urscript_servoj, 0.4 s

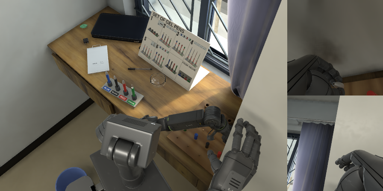R joints 54 143 14 123 -6 22 -153, 237 -123 1640, 53 74 -42, 65 -3 76, 81, tips 13 -10 103, 18 89 104, 3 90 105, -11 90 102, -24 88 86. L joints 30 16 -31 101 -144 80 173, 526 48 987, 0 0 -100, -70 71 0, 9, tips 13 -28 105, 20 -49 105, 5 -49 106, -8 -34 54, -18 -33 49. Torso joints 842. Base. Camera 5 -276 2165, 22 53 -82, 87 -49 -8
servoj([0.9496, 2.4983, 0.2468, 2.1481, -0.1037, 0.3758, -2.6746]) # right
rq_move(0) # right
set_thumb([0.013, -0.010, 0.103]) # right
set_index([0.018, 0.089, 0.104]) # right
set_middle([0.003, 0.090, 0.105]) # right
set_ring([-0.011, 0.090, 0.102]) # right
set_little([-0.024, 0.088, 0.086]) # right
servoj([0.5247, 0.2744, -0.5477, 1.7544, -2.5149, 1.4016, 3.0167]) # left
rq_move(227) # left
set_thumb([0.013, -0.028, 0.105]) # left
set_index([0.020, -0.049, 0.105]) # left
set_middle([0.005, -0.049, 0.106]) # left
set_ring([-0.008, -0.034, 0.054]) # left
set_little([-0.018, -0.033, 0.049]) # left
set_torso([0.842])
set_base([0.000, 0.000, 0.0000])

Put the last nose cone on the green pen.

servoj([0.9503, 2.4984, 0.2466, 2.1493, -0.1037, 0.3752, -2.6743]) # right
servoj([0.5001, 0.5985, -0.5371, 1.9113, -2.1773, 1.3456, 2.9084]) # left
rq_move(235) # left
set_thumb([0.013, -0.029, 0.104]) # left
set_index([0.020, -0.048, 0.105]) # left
set_middle([0.005, -0.049, 0.105]) # left
set_little([-0.018, -0.033, 0.050]) # left
set_base([0.000, 0.000, -0.0002])
